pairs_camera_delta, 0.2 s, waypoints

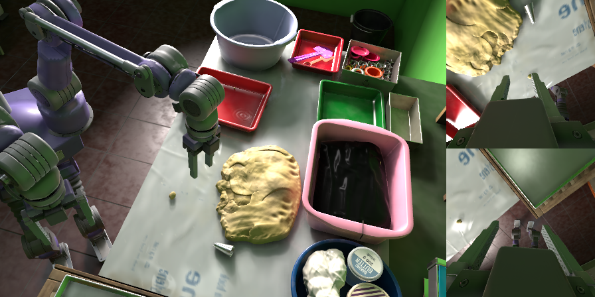R -318 167 777, -5 62 79, -87 36 -33, 80. L -53 47 927, -5 61 79, -69 55 -47, 40. Camera 965, 5 -61 -79

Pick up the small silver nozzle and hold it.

R: position x=+0 y=+0 z=+0 | L: position x=+17 y=+50 z=+8 rotation rx=+0.2 ry=-3.1 rz=-3.9
